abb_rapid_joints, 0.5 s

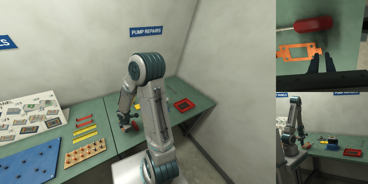R joints 3 24 21 142 -29 17 -52, 358 84 41, 0 0 -100, -99 -10 0, 15. Torso joints 557. Base. Head -20 41. Camera 3 121 727, 71 -26 -66, -35 -94 0
MoveAbsJ [3.4,24.3,21.1,142.0,-29.3,17.5,-51.7], vmax, fine, tool0;
g_MoveTo 15.5;
Set_torso [556.7];
Set_base [0.0,0.0,0.0];
Set_head [-20.3,40.9];

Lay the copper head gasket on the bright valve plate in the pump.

MoveAbsJ [-1.4,28.0,15.2,142.2,-33.3,12.8,-48.4], vmax, fine, tool0;
